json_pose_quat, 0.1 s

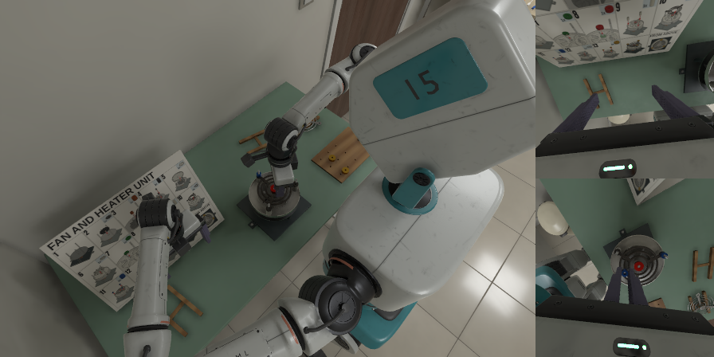R 355 47 1004, -1 -1 -100, 82 -57 0, 15. L 391 364 999, 0 0 -100, 0 -100 0, 124. Camera 59 388 1809, 37 -37 -85, -71 -71 0
{"right": {"position": [0.355, 0.047, 1.004], "rotation": [0.003, 0.887, 0.463, -0.005], "gripper": 0.015}, "left": {"position": [0.391, 0.364, 0.999], "rotation": [0.000, -1.000, -0.002, 0.000], "gripper": 0.124}}

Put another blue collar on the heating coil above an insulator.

{"right": {"position": [0.354, 0.082, 0.999], "rotation": [0.000, 0.887, 0.463, -0.001], "gripper": 0.000}, "left": {"position": [0.391, 0.363, 0.999], "rotation": [-0.001, -1.000, -0.003, -0.001]}}
